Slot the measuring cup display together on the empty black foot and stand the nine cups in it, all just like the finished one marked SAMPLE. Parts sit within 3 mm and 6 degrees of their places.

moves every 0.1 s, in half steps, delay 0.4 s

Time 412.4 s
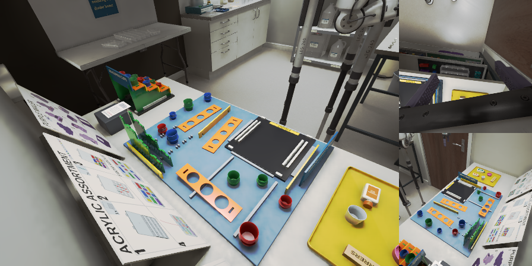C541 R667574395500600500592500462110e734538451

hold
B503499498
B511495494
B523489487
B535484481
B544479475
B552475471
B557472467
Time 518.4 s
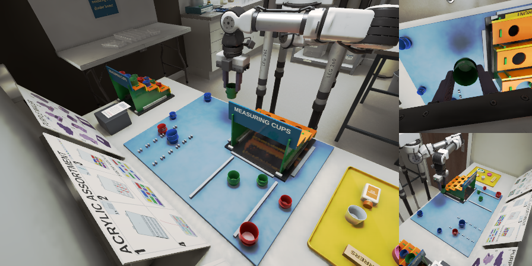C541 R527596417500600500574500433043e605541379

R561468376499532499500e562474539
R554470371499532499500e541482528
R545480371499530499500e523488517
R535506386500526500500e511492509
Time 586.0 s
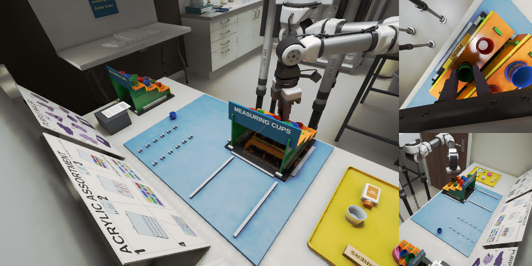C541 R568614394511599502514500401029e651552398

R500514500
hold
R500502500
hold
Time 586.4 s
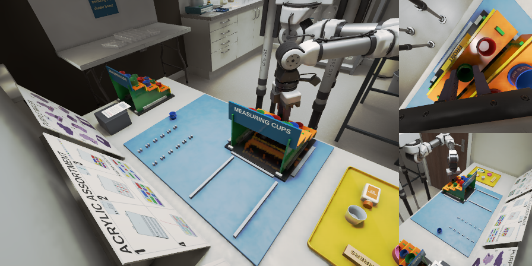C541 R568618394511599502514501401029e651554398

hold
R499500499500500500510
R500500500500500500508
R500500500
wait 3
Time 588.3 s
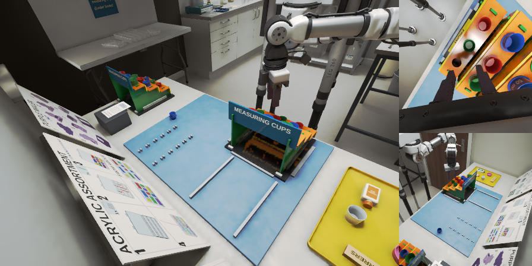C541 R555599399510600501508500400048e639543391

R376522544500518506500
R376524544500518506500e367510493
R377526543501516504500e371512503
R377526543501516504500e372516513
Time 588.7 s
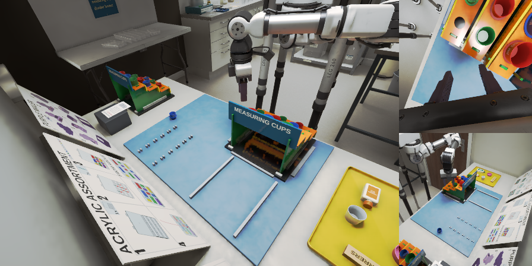C541 R529598408508600500496500400052e611539380

R377528543501516504500e376522520
R379528544500518506500e381524529
R379530544500518506500e385526536
R380534543501516504500e387530545
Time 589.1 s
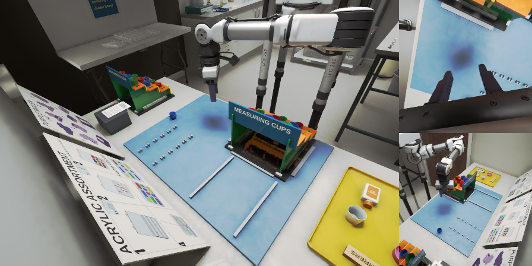C541 R504602417506600499484500401052e582541379

R389544538501514504500e401534545
R406560530501512504500e421538541
R435564520500510503500e446540530
R468556510e472534514
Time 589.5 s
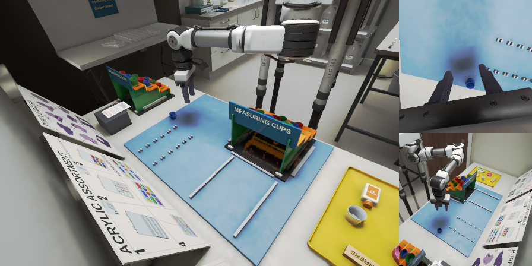C541 R479608426503600499472500404052e557545384

R492540500e491524502
R499518496500500503500e504506496
R500506497e503504497
Re501502499
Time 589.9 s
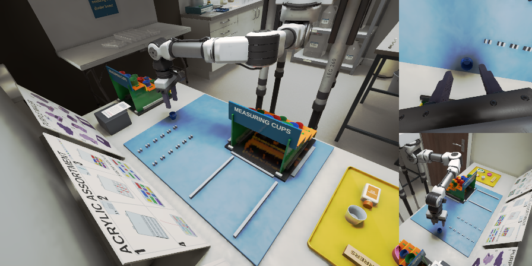C541 R459618433502600500463501407052e539552393

hold
R500506500
R501518501
R500530503
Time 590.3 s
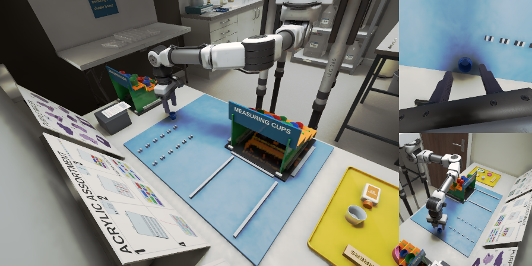C541 R458623433501600500463500407052e538555393

R499538501
R500534500
R501526499
R501516499
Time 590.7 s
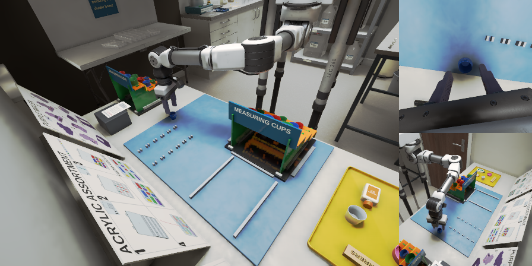C541 R458625433501600500463500407052e538556393

hold
hold
R500498500500500500472
hold
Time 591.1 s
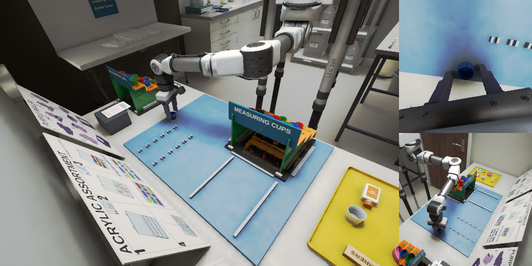C541 R458632433501600500463500407052e538560393

R499500501
hold
hold
hold
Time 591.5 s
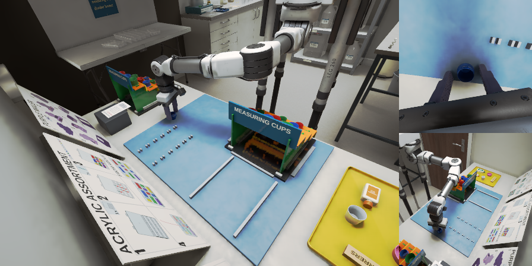C541 R458633433501600500463500407052e538561393

R501498499
R501484499e500486500
R504468499500498500500e506476497
R523450493500488500500e525464486
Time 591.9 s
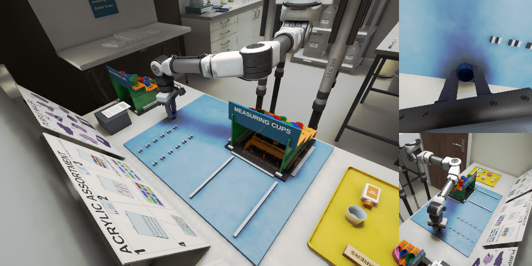C541 R458633433501600500463500407028e537561393

R542444487500480500500
R533458489500484500500
R514484498
hold
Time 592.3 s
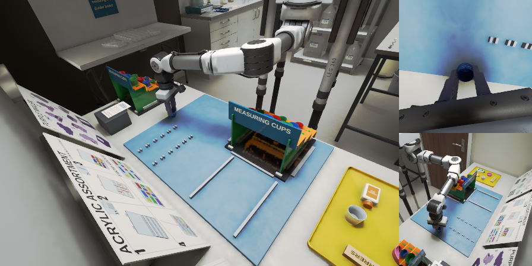C541 R459628433501600500464500407028e538558393

R500502500
R501498499
R507486496500498500500
R517470495500492500500
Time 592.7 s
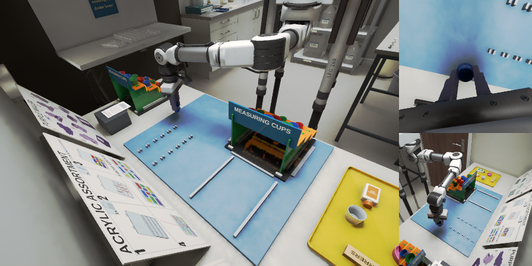C541 R465621432501600500472500404028e544553390

R546460486500478500500
R578458476500464500500e573464467
R604464469500452500500e599462460
R617470465501446499500e614464462
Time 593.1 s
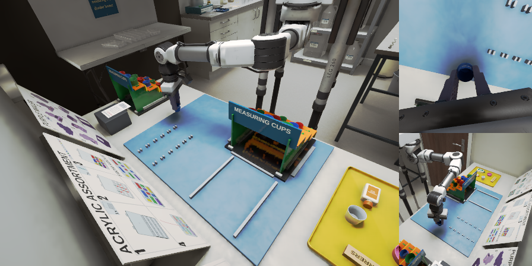C541 R465620431501600500473500404028e544553390

R622474463501444499500e622468469
R624476462501442499500e627472477
R625476463500442497500e632470486
R625476463500442497500e638472498
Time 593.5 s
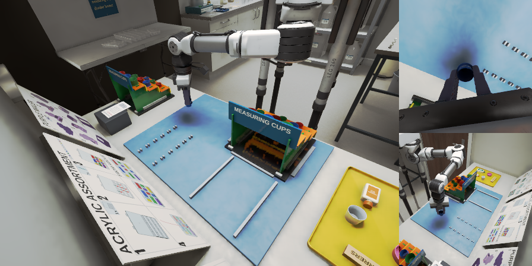C541 R482612426500600499500499400028e558547384

R624474464501442499500e641474511
R622476463501442499500e650478521
R624480462500444500500e650482535
R625486463500442500500e652488549
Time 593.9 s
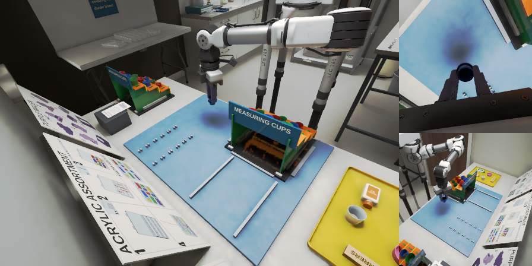C541 R508606419500600500540500408028e584540378

R625498463501442499500e648500561
R618512464501444499500e636508568
R591536472501458499500e600516555
R559556482499472499500
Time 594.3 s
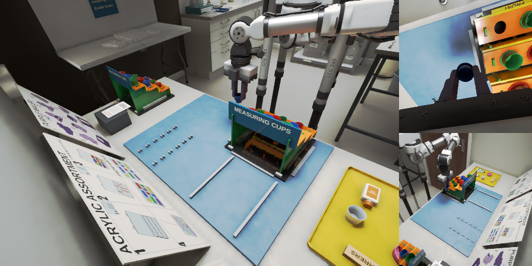C541 R533602411500600500573500432028e615536383

R529558490499486499500
R510544496
R503524500
R500508500
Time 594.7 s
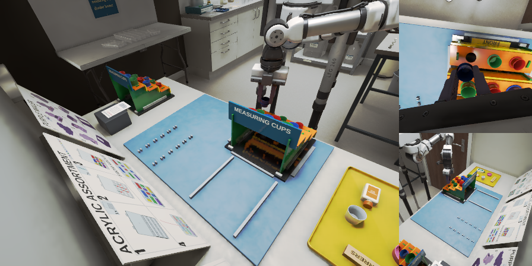C541 R554606405500600501592500461028e642537395

hold
hold
hold
R500506500
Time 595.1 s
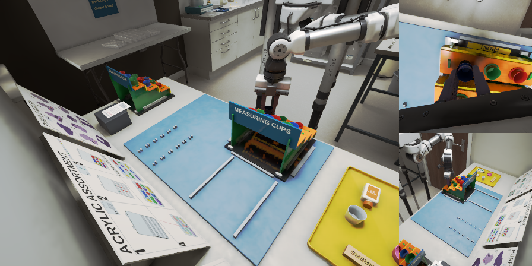C541 R557614404500600500594500465028e645541396

R500512503
R500518503
R500522503
R500520500
R500514500
R500508500
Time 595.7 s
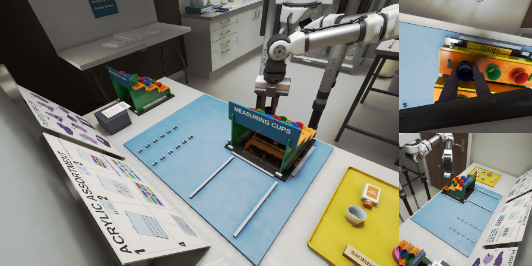C541 R557615404500600500593500465028e645541396

hold
hold
hold
hold
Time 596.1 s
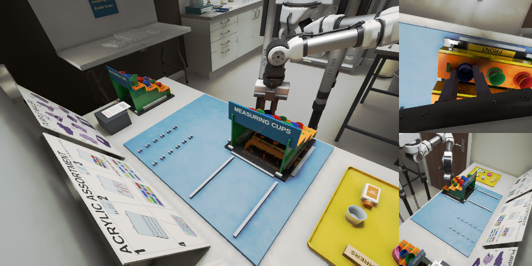C541 R557619405500600500594500465028e645543395

R500500500500500500510
R500500500500500500508
hold
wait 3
R500492500
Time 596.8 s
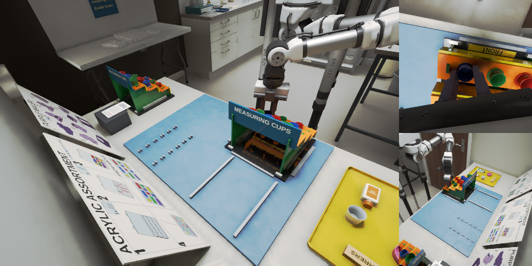C541 R557620405500600500593500465029e645544394

R500478500
R496460504500498500540e498476507
R487442512500498500540e490466504
R467430527500500500540e468460491
